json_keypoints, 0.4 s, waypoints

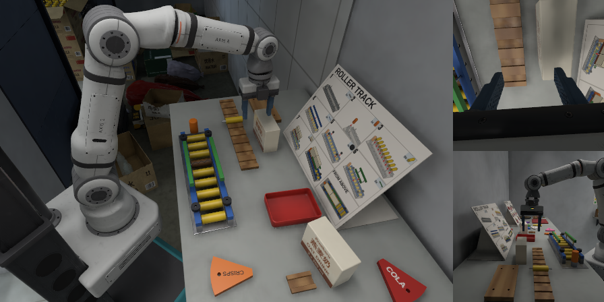R 503 -258 154, 1 0 -100, 73 -69 1, 68. Base. Camera -152 -588 683, 60 41 -69, 56 -83 -1
{"arm": {"points": [501.3, -257.5, 274.0, 470.6, -227.5, 153.6, 534.5, -287.7, 154.4]}, "base": [0.0, 0.0, 0.000]}

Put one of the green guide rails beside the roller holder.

{"arm": {"points": [344.2, -226.8, 283.3, 312.9, -196.6, 163.2, 376.8, -256.9, 163.5]}, "base": [0.1, 0.0, 0.001]}
